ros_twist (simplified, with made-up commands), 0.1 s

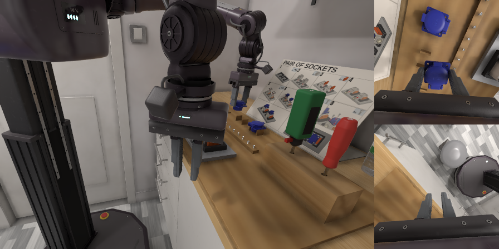R 467 -223 116, 1 0 -100, -100 5 -1, 19. L 578 273 102, -4 -2 -100, -72 -69 4, 50. Base. Camera 512 -476 317, -17 90 -41, 98 21 5

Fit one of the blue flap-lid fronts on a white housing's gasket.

right_twist: {linear: {x: 0.000, y: 0.000, z: 0.000}, angular: {x: 0.00, y: 0.00, z: 0.00}}
right_gripper: {position: 0.019}
left_twist: {linear: {x: -0.145, y: -0.136, z: 0.039}, angular: {x: -0.04, y: 0.32, z: 1.41}}
left_gripper: {position: 0.047}
cmd_vel: {linear: {x: 0.000, y: 0.000}, angular: {z: 0.00}}
